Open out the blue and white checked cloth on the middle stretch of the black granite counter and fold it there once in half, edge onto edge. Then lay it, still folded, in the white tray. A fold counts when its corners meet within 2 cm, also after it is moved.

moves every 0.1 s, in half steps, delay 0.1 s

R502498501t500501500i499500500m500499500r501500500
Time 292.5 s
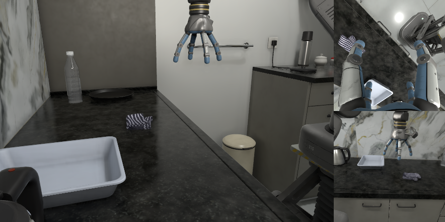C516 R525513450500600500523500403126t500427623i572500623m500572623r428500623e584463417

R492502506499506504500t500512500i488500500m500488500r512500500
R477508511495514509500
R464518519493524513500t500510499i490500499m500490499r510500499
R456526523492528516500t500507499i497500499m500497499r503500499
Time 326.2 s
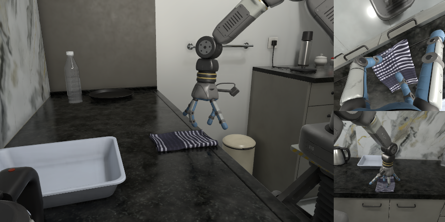C516 R527562437492599492417489445045t500470623i596500609m500529623r409500613e581465417

R501512532495470507500t500501500m500499500r497500498
R501512534495468509500m500499500
R501512534495470509500
R503514529495474507500r497500497
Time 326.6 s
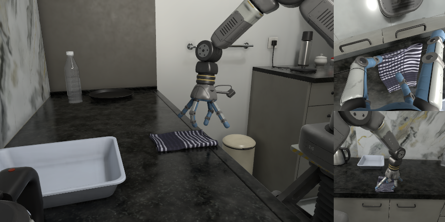C516 R527565444489598486433482428044t500471623i596500609m500529623r409500613e580469422

R503516516r497500497
R501518504r497500497
R501514498
R501508496
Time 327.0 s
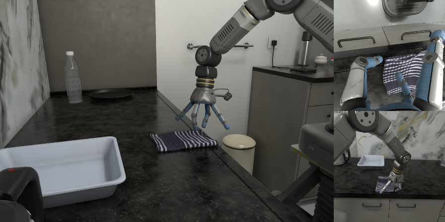C516 R527569448488598483442479421044t500471623i596500609m500529623r409500613e578472426

R499504496
R496500492
R493498489
R492498487
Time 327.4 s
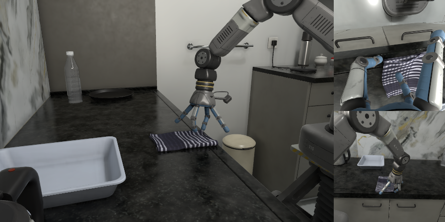C516 R527571447488598483442479421044t500471623i596500609m500529623r409500613e578473426

R492498487
R492498487
R493498489
R495498490
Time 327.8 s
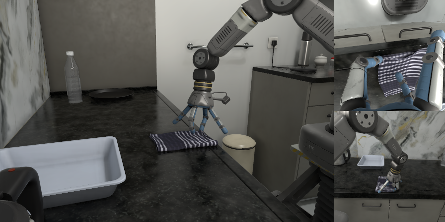C516 R524571444488598483442479421044t500471623i596500609m500529623r409500613e577473425

hold
R501498498
hold
hold
R499498496
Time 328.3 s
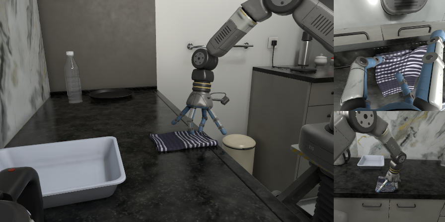C516 R524571442488598483442479421044t500471623i596500609m500529623r409500613e576473424

R496498492
R497498490
R498498489
R498496489
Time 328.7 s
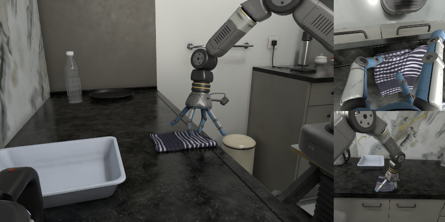C516 R523571441488598483442479421044t500471623i596500609m500529623r409500613e576473423

R497498490
hold
R501498498
hold
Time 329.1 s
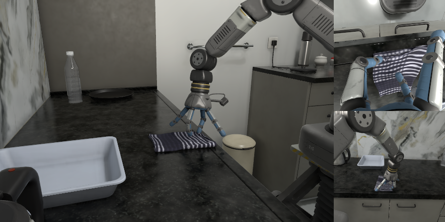C516 R522571439488598483442479421044t500471623i596500609m500529623r409500613e575473422

hold
R502482501t500495500m500506500
R499470502t500484500m500517500
R489476507501512496500m500516500
R478492514503524492500
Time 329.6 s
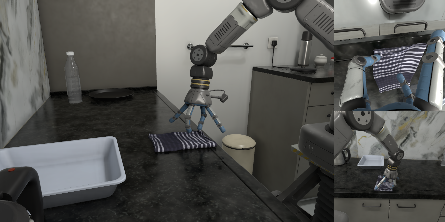C516 R521567439488598483441480422062t500462624i596500609m500537624r409500613e576471422

R473502518503530491500
R473502518503530491500
R473500518503530491500t500499500
R473500518503530492500
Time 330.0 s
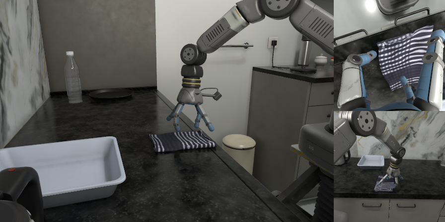C516 R516567443492599488425486436076t500456623i596500609m500545623r409500613e573476422

R474500519503530492500
R474500519503530491500
R473502518503530491500
R473502518503530492500
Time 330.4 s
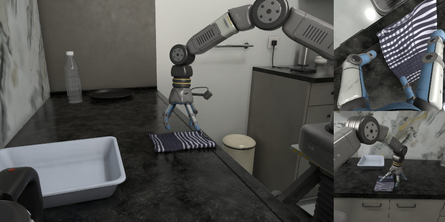C516 R510568447497600491411493455076t500455623i596500609m500545623r409500613e568483424

R473500518503530492500
R475500517503528492500
R485508512502518494500
R496514505
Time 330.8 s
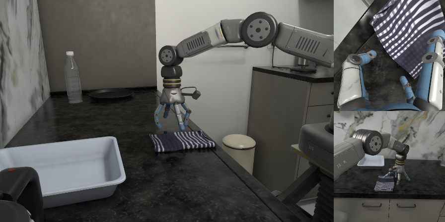C516 R504569451501600493403500474076t500455623i596500609m500545623r409500613e563494425

R503514499
R504508495
R504504489
R505500485
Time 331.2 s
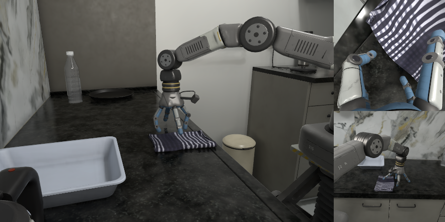C516 R504572450502600493403500475077t500455623i596500609m500545623r409500613e562496425

R507498479
R508498477
R509498475
R509498475
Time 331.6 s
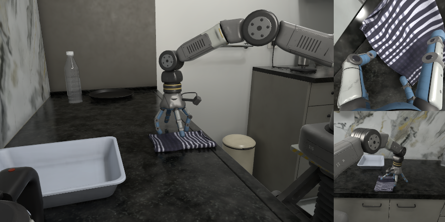C516 R505572446502600493403500475076t500455623i596500609m500545623r409500613e562493423

R509496475
R508498477
R505498485
hold
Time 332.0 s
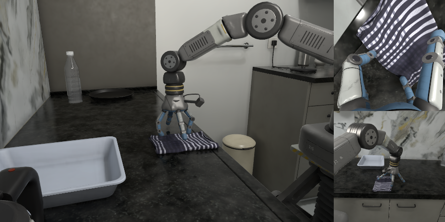C516 R506572441502600493403500475076t500455623i596500609m500545623r409500613e563488421

hold
hold
R501490504t500512500m500488500r495500496
R499480508
R502474507t500512500m500488500
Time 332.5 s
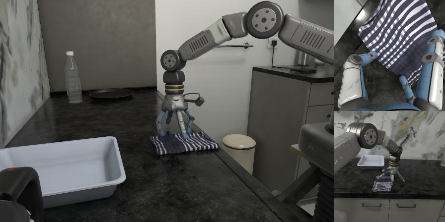C516 R506571441502600493403500475066t500461624i596500609m500540623r407500612e563488420

R508472503t500513500m500487500
R516482502500496500500t500513500m500487500
R523492500502492501500t500512500m500487500
R528498499502490501500t500504498m500494498
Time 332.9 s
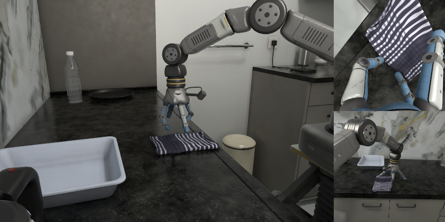C516 R508567442502600493404500473036t500476624i596500609m500526624r404500609e565485420

R530498500501490503500t500509496i498500502m500487495r502500502
R530498500501490503500t500503499i500500499m500496499r500500499
R530498498504490501500t500506499i499500501m500492498r501500501
R530498498504490501500t500507498i497500503m500490496r503500503
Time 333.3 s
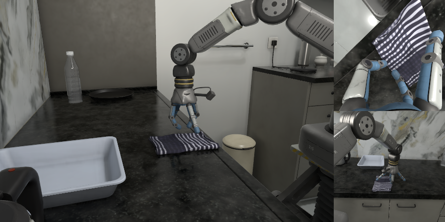C516 R514567442500600495406499466019t500484621i594500610m500516621r405500610e569479420

R530498500502490501500t500497502i502500498m500503502r498500498
R530498500502490501500
R528498499502490501500
R530498500501490503500
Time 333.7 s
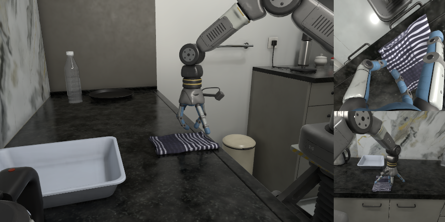C516 R520567441500600497409499459020t500482623i595500610m500516622r405500610e572474419

R530496500501490503500
R530496498502490501500
R528500499502492501500
R517508500502496501500
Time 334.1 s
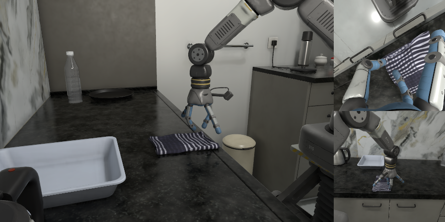C516 R526567441499600498412498452024t500481623i596500609m500518623r404500609e576470418

R506516500
R500518500
R500516500
R502510501
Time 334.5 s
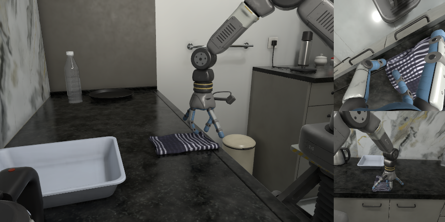C516 R527570441499600499413499451024t500481623i596500609m500518623r404500609e576470418

R502506501
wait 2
R502498501
hold
Rt500506500m500495500
hold
